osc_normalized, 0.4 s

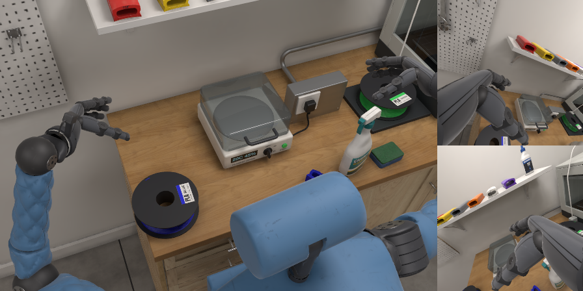R 406 -396 481, 39 79 -48, 88 -47 -5, 96, tips 17 -13 122, 29 106 124, 6 107 125, -18 107 121. L 506 223 477, 9 -86 -50, -99 -14 7, 96, tips 17 13 122, 29 -106 124, 6 -107 125, -18 -107 121. Camera -227 277 1247, 58 -25 -77, -37 -93 2

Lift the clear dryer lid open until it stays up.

[0.016, -0.005, -0.286, 0.000, 0.000, 0.000, -1.00, 0.000, 0.000, 0.000, 0.000, 0.000, 0.000, 0.000, 0.000, 0.000, 0.000, 0.000, 0.000, 0.015, -0.006, -0.291, 0.000, 0.000, 0.000, -1.00, 0.000, 0.000, 0.000, 0.000, 0.000, 0.000, 0.000, 0.000, 0.000, 0.000, 0.000, 0.000]
